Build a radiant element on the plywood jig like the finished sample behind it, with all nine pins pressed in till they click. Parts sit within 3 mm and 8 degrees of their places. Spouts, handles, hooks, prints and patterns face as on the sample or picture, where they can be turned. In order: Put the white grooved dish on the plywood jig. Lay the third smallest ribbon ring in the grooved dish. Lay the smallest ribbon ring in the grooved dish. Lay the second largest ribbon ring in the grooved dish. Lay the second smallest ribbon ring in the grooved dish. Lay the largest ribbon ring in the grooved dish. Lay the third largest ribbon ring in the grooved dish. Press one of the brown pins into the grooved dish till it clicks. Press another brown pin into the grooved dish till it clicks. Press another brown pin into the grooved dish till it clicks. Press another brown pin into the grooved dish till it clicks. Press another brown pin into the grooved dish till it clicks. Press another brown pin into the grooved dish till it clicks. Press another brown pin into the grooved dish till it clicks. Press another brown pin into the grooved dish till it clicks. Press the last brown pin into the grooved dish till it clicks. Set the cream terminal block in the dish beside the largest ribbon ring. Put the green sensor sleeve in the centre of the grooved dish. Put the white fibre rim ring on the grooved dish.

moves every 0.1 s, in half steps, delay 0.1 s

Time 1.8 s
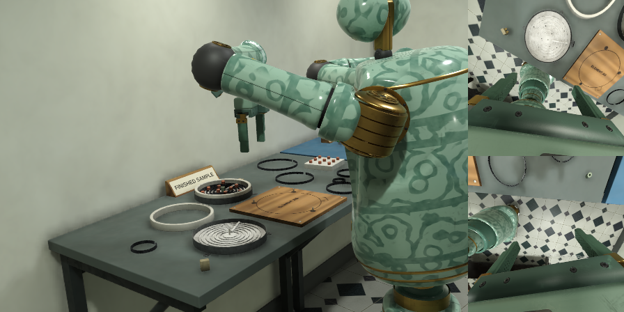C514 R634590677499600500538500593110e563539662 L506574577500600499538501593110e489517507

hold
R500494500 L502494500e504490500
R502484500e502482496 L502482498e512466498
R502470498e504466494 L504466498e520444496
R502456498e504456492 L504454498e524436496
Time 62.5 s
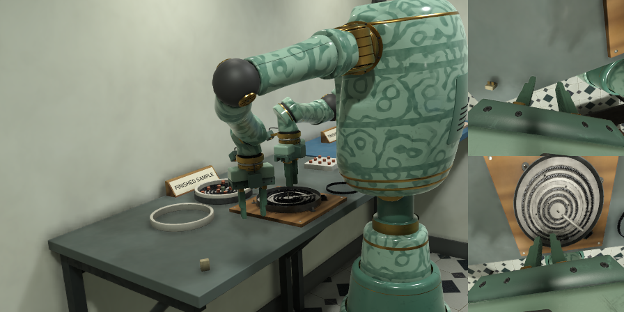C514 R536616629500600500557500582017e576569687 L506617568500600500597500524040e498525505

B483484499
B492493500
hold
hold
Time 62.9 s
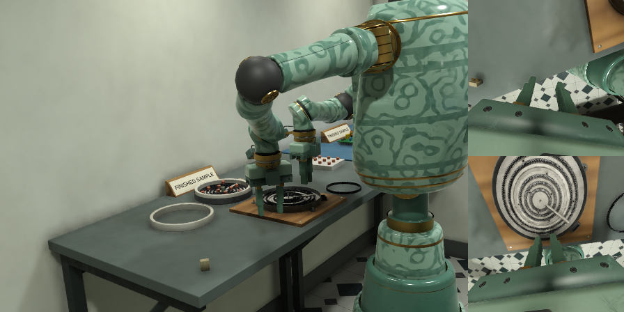C514 R545616631500600500557500582017e587569690 L514617570500600500597500524040e508525508

hold
hold
R518500518500496500500 L484498486
R536500536500492500500 L460500468
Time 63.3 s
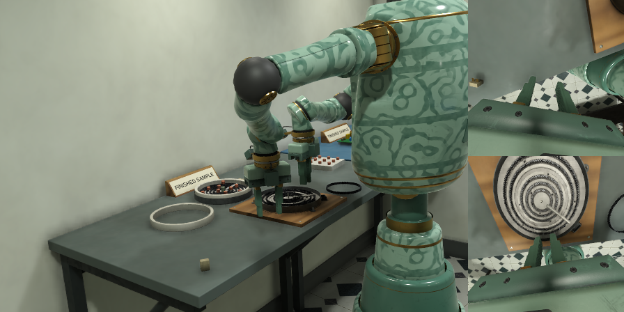C514 R544616631500600500557500582017e586569689 L514618570500600500597500524040e508525508

R554502556500490500500 L440502454
R568502570500488500500 L426500444
R574504578500486500500e584500568 L418500438
R576508578500484500500e594498564 L416500434
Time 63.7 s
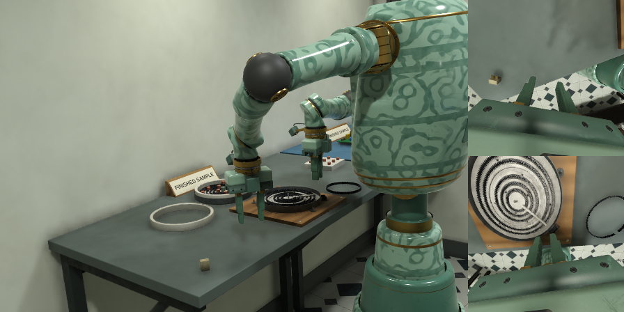C514 R557616644499600500549500587017e596569701 L499618559500600501597499524040e513523501

R572516574500486498500e596494554 L416504434
R566524570500486498500 L416506436
R554538556500488500500 L424510442498500502500
R540548540502492500500 L438516450
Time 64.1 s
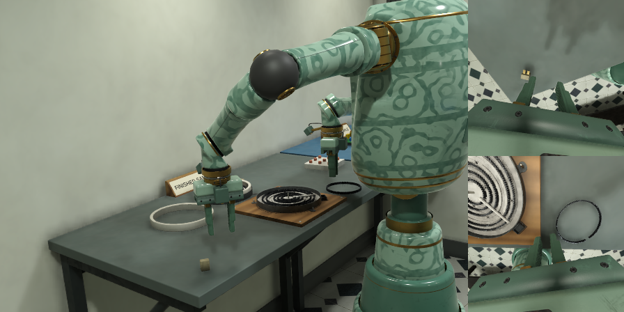C514 R571620659500600499540501592017e617568713 L481619545501600501597499524040e516522498

R524550524 L456524466
R512546512 L472528478
R504528504500500500500 L488518490
L496506498
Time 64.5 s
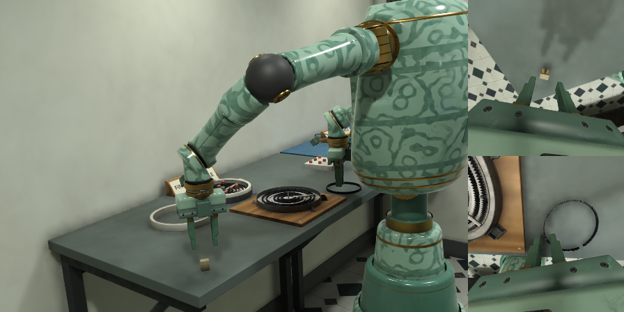C514 R576630664500600500538500593017e628569714 L473624539500600500597500524040e514524500

L500500500
hold
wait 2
R500510496
R500522494
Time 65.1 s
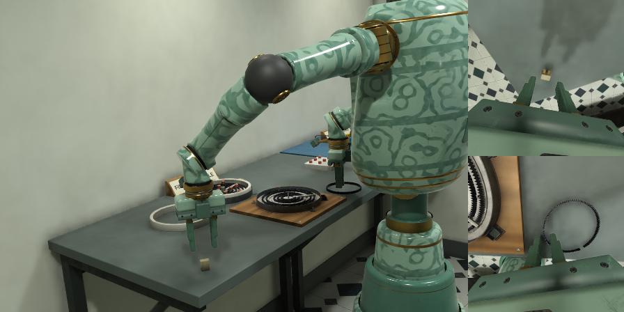C514 R576631664500600500538500593017e628569714 L473625539500600500597500524040e514524500

R500524496
R500518498
R500510498
hold
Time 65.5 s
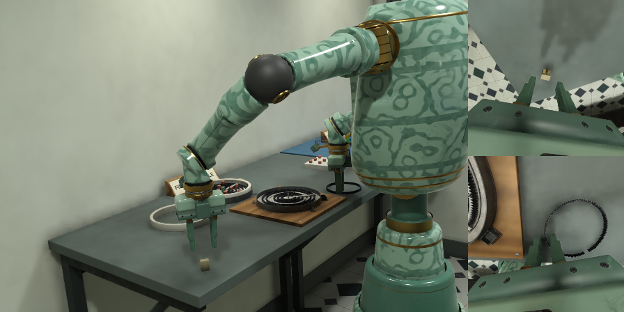C514 R575635663500600500538500593017e628571712 L473625539500600500597500524040e514524500

hold
R500498502500500500483
hold
R500500500
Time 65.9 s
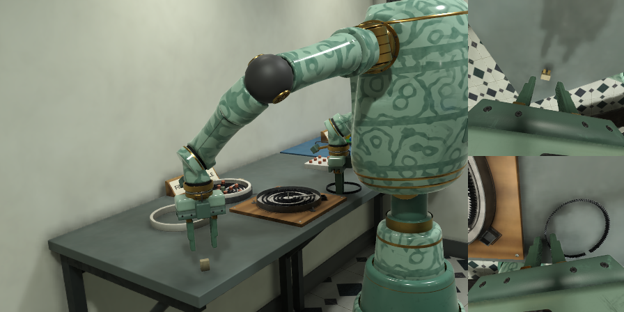C514 R575636663500600500538500593012e628571712 L473625539500600500597500524040e514524500

hold
hold
hold
R502478500500500500504
R498452498
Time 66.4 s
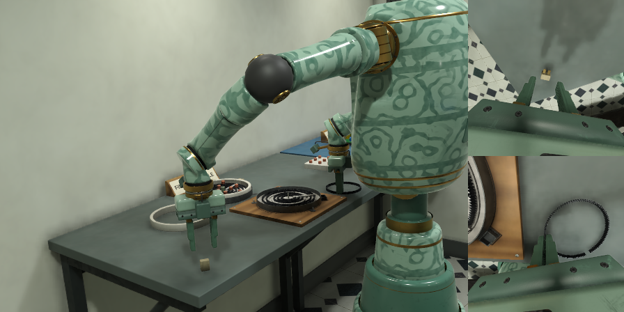C514 R575635663500600500538500593003e628571712 L473625539500600500597500524040e514524500

R482432488500498500500
R462426474
R442438458498496500500
R426460446498496500500
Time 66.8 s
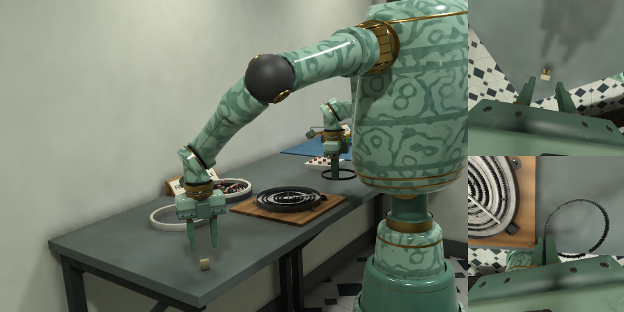C514 R570621659499600500537500593003e621568713 L473625539500600500597500524040e514524500

R418478442498496500500
R416488440498496502500
R416494438498494502500
R418500438498494502500e430508432
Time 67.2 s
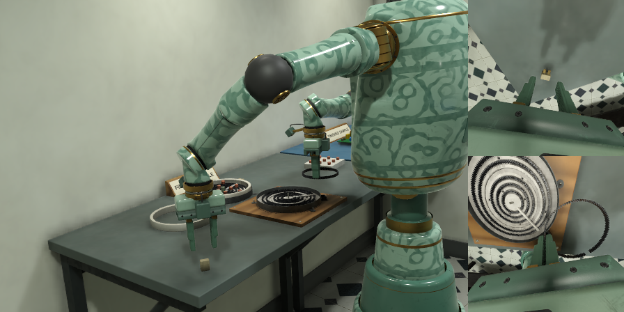C514 R552617647500600499533501594003e601569705 L473625539500600500597500524040e514524500

R416504438498496502500e438508426
R418508440498496502500
R428514448498496504500
R440522458498496504500
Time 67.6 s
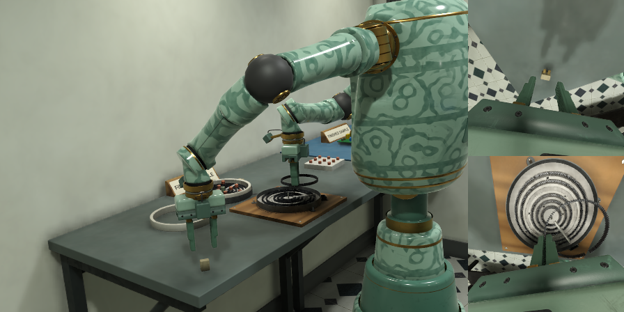C514 R535618634500600498530502595003e586569689 L473625539500600500597500524040e514524500

R460530472
R478532484
R492522494
hold
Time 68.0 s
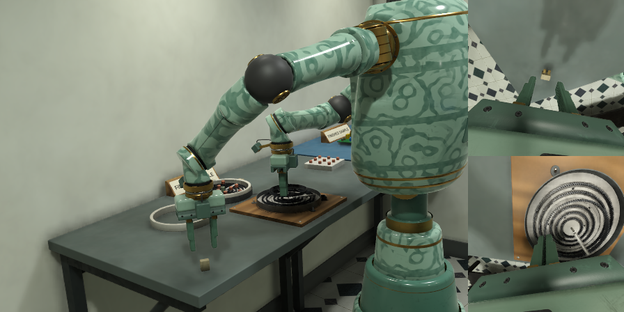C514 R527624628499600497529503596003e581570679 L473625539500600500597500524040e514524500

hold
hold
R502512500500498498500
R502522500500498496500
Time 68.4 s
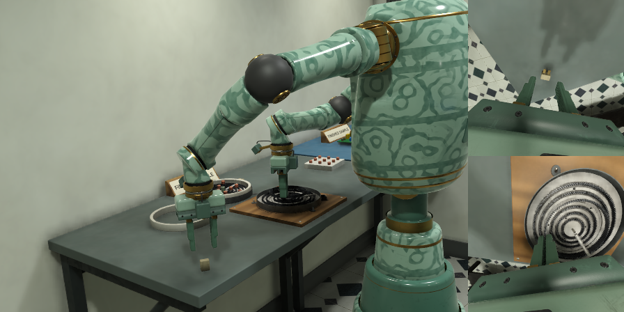C514 R527624628499600497528504596003e582570679 L473625539500600500597500524040e514524500

R502524500
R500518500
R500510500
hold
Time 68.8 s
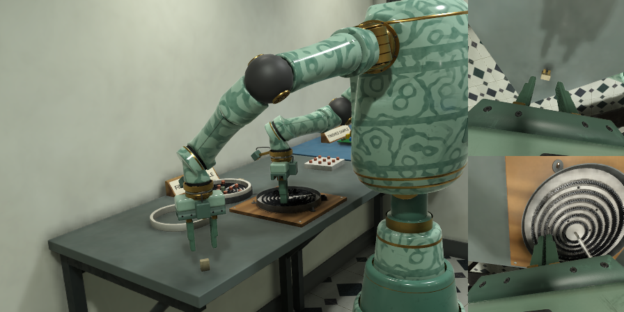C514 R527629628500600497528503596003e582571677 L473625539500600500597500524040e514524500

hold
R502504502500500500510
R502504502500500500506
hold
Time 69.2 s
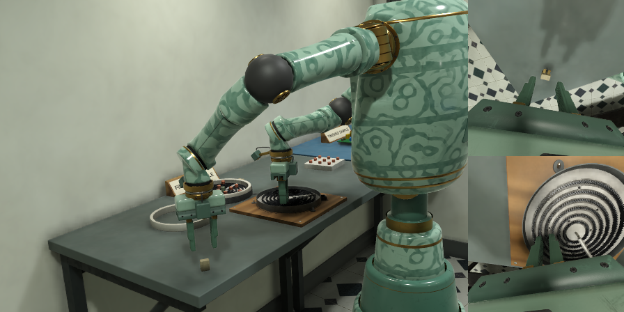C514 R527629628500600497528503596011e582571677 L473625539500600500597500524040e514524500

hold
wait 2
R502480502
R504456506
R514442532500502500500
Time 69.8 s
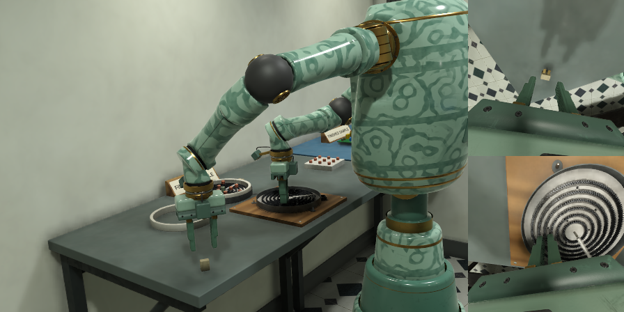C514 R527627628500600497528503596008e582571678 L473625539500600500597500524040e514524500

R528444560500502500516
R540462582500502498500
R544478594500502498500
R546490598e562496576
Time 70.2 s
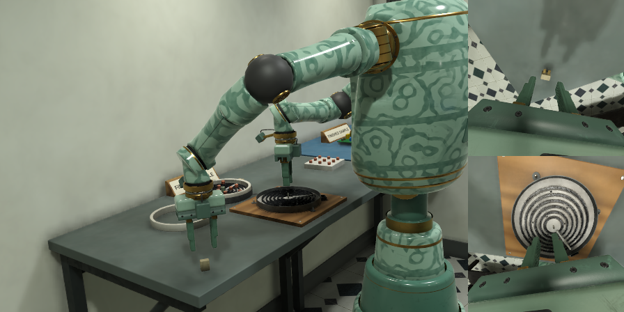C514 R532617639500600497529503596024e585568690 L473625539500600500597500524040e514524500

R548496600502504500500e568496570
R550500598e570492566
R548500598e572488562
R546502598500502498500e574484556
